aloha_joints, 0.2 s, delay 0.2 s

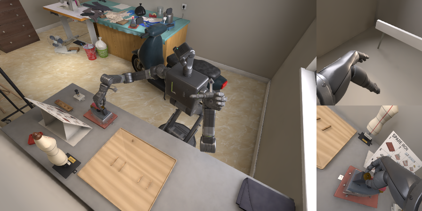R joints 54 53 -22 97 56 -88 13, 549 -380 173, 1 -3 -100, 99 11 1, 6, tips 8 31 124, 24 61 126, 6 44 70, -10 42 62, -21 40 56. L joints 70 31 0 131 -3 -64 91, 412 309 663, 84 -32 44, 0 -81 -59, 96, tips 15 12 123, 21 -106 124, 4 -106 125, -13 -107 122, -28 -104 102. Torso joints 246. Base. Camera 871 462 1088, -51 -44 -74, -67 74 3
[1.217, 0.543, -0.006, 2.293, -0.050, -1.117, 1.580, 1.00, 0.015, 0.012, 0.123, 0.021, -0.106, 0.124, 0.004, -0.106, 0.125, -0.013, -0.107, 0.122, -0.028, -0.104, 0.102, 0.948, 0.929, -0.381, 1.694, 0.976, -1.531, 0.224, 0.06, 0.008, 0.031, 0.124, 0.024, 0.061, 0.126, 0.006, 0.044, 0.070, -0.010, 0.042, 0.062, -0.021, 0.040, 0.056, 0.246, 0.000, 0.000, 0.000]

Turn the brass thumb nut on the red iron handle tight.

[1.217, 0.543, -0.006, 2.294, -0.049, -1.118, 1.580, 1.00, 0.015, 0.012, 0.123, 0.021, -0.106, 0.124, 0.004, -0.106, 0.125, -0.013, -0.107, 0.122, -0.028, -0.104, 0.102, 0.947, 0.929, -0.381, 1.696, 0.975, -1.532, 0.226, 0.00, 0.021, 0.046, 0.118, 0.018, 0.046, 0.120, 0.006, 0.044, 0.070, -0.010, 0.042, 0.061, -0.022, 0.040, 0.056, 0.246, 0.000, 0.000, 0.000]
